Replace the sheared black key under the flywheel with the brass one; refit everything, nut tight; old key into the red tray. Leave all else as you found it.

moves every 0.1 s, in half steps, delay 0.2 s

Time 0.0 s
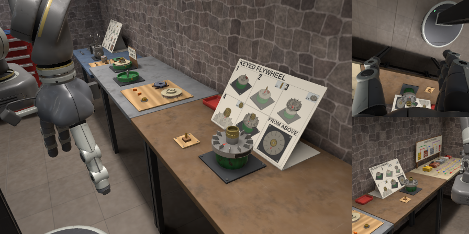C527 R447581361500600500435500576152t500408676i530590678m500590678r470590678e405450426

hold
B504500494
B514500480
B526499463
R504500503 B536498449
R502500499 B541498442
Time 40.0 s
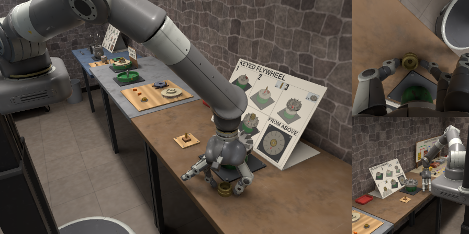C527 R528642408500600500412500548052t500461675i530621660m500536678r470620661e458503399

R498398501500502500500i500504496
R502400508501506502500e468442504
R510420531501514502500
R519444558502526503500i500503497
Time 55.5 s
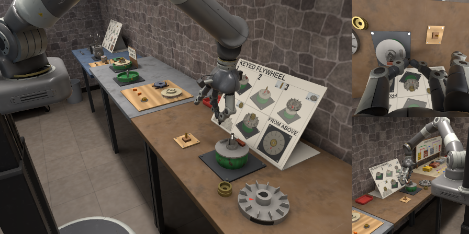C527 R528610465494599510458488590001t500485675i530608670m500509678r470594676e460482425

R463512617514504488500t500519490m500469482
R480516619512506489500t500522489m500466479
R498520620512506489500t500524487m500463476
R515524617510504490500
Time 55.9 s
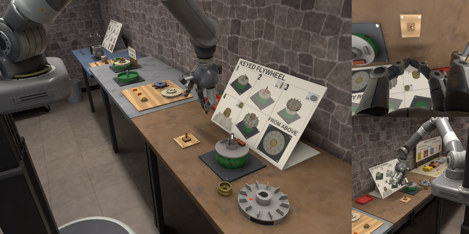C527 R520613491504598519461484591000t500486675i530608670m500509677r470594676e460478433

R529526617510504490500
R536528622510504490500t500523488
R540530620510504490500
R540528620510504490500
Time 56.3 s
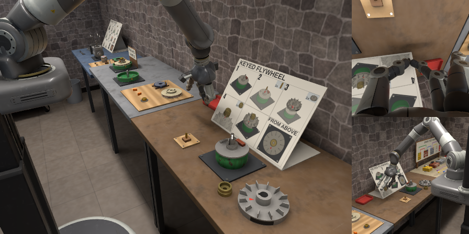C527 R527620521512596527463480591000t500486674i530608670m500509677r470594676e467485449

R540528617510504490500
R539526611509504491500
R532522594507502492500
R526518575507502492500
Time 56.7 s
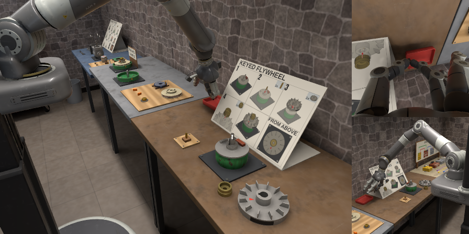C527 R534625544518593532464476590000t500486674i530608670m500509677r470594676e471497465

R519512551505502493500
R513508532504502495500
R508504514t500521490m500465479
Rt500519491i500499500m500469482r500499500
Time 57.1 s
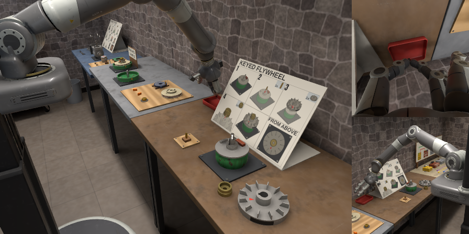C527 R539628557522591535465474590000t500486674i530608670m500509677r470594676e472504474

Rt500513494i500498501m500476488r500496502
Rt500509497i500497502m500482492r500497501
Rt500510496i500495503r500499501
R503506501i500497502r500501499
